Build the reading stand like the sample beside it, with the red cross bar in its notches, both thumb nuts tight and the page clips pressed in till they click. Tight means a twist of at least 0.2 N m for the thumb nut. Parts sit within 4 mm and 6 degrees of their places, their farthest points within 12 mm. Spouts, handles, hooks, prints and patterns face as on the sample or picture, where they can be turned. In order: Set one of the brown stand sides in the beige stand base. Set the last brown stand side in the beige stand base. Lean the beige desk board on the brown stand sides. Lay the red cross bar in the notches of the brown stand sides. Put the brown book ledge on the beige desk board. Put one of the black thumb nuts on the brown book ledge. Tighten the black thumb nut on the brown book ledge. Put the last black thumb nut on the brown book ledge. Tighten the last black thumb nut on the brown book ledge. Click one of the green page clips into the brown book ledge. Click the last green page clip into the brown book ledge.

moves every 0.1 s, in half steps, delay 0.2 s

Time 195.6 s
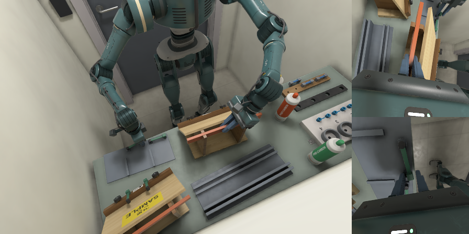C558 R439703343501600498453502588026e400654408 L529664334445581482469500595009e581622416

hold
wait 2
R502498499
R502488499
R500476500
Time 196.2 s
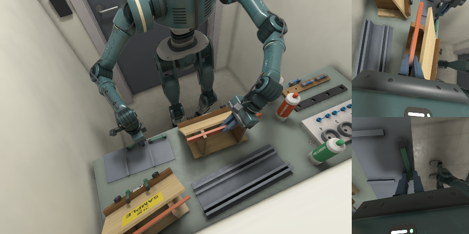C558 R439703343501600498453502588015e400653408 L529664334445581482469500595009e581622416

R498458501
R500446500
R500452500
R499466498
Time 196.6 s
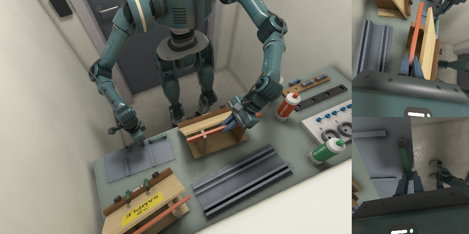C558 R439699343501600498453503588015e399652407 L529664334445581482469500595009e581622416

R500484500
hold
hold
hold
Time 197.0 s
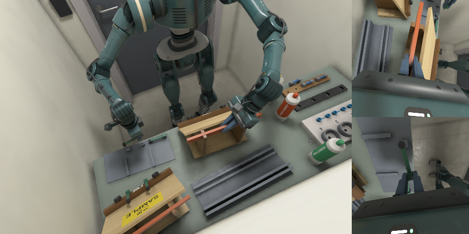C558 R439691343501600498453502588015e398650406 L529664334445581482469500595009e581622416

R509496506e492490499
R520492515497496500500e485480496
R537486525492488499500e485486503
R551482530488478496500
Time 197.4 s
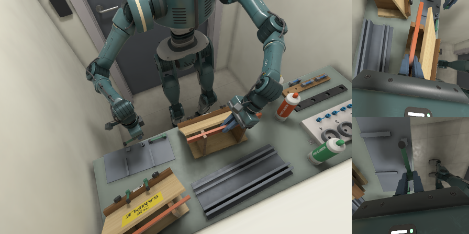C558 R441690344501600497452503588015e397648405 L529664334445581482469500595009e581622416

R559478532482472495500
R562478530481470497500
R564480528479470498500
R564480528479468498500
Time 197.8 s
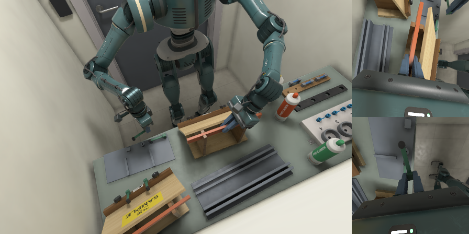C558 R453686351505599486437514577015e396648407 L529664334445581482469500595009e581622416

R564482528479468498500
R566482527477470499500
R566484527477470502500
R566484527478470503500
